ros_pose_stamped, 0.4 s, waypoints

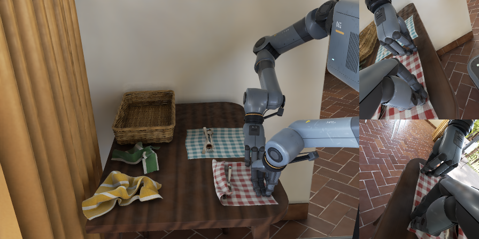R 385 21 17, 1 -1 -100, 21 98 -1, 0, tips 15 36 125, 24 47 124, 6 49 125, -13 48 121. L 386 176 18, -1 4 -100, -21 98 4, 0, tips 15 -45 124, 24 -52 125, 6 -50 125, -13 -48 121. Base. Camera 647 1064 648, -1 -92 -40, -100 3 -4
right_pose: {position: {x: 0.3845, y: 0.0206, z: 0.0169}, orientation: {x: 0.107, y: 0.994, z: -0.005, w: 0.004}}
right_gripper: {position: 0.0000}
right_thumb: {thumb_x: 0.0155, thumb_y: 0.0358, thumb_z: 0.1246}
right_index: {index_x: 0.0235, index_y: 0.0475, index_z: 0.1239}
right_middle: {middle_x: 0.0056, middle_y: 0.0486, middle_z: 0.1250}
right_ring: {ring_x: -0.0126, ring_y: 0.0477, ring_z: 0.1209}
left_pose: {position: {x: 0.3865, y: 0.1759, z: 0.0177}, orientation: {x: 0.104, y: -0.994, z: -0.022, w: 0.004}}
left_gripper: {position: 0.0000}
left_thumb: {thumb_x: 0.0154, thumb_y: -0.0446, thumb_z: 0.1237}
left_index: {index_x: 0.0239, index_y: -0.0516, index_z: 0.1251}
left_middle: {middle_x: 0.0056, middle_y: -0.0503, middle_z: 0.1254}
left_ring: {ring_x: -0.0126, ring_y: -0.0481, ring_z: 0.1213}
base: {forward: 0.0000, left: 0.0000, turn_left: 0.000}

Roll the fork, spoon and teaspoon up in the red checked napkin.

right_pose: {position: {x: 0.3854, y: 0.0196, z: 0.0114}, orientation: {x: 0.108, y: 0.994, z: -0.005, w: 0.003}}
right_gripper: {position: 0.0005}
right_thumb: {thumb_x: 0.0189, thumb_y: 0.0611, thumb_z: 0.1150}
right_index: {index_x: 0.0226, index_y: 0.0370, index_z: 0.1194}
right_middle: {middle_x: 0.0056, middle_y: 0.0416, middle_z: 0.1211}
right_ring: {ring_x: -0.0131, ring_y: 0.0483, ring_z: 0.1209}
left_pose: {position: {x: 0.3877, y: 0.1763, z: 0.0225}, orientation: {x: 0.104, y: -0.994, z: -0.022, w: 0.004}}
left_thumb: {thumb_x: 0.0191, thumb_y: -0.0654, thumb_z: 0.1152}
left_index: {index_x: 0.0228, index_y: -0.0390, index_z: 0.1199}
left_middle: {middle_x: 0.0056, middle_y: -0.0436, middle_z: 0.1220}
left_ring: {ring_x: -0.0122, ring_y: -0.0480, ring_z: 0.1213}
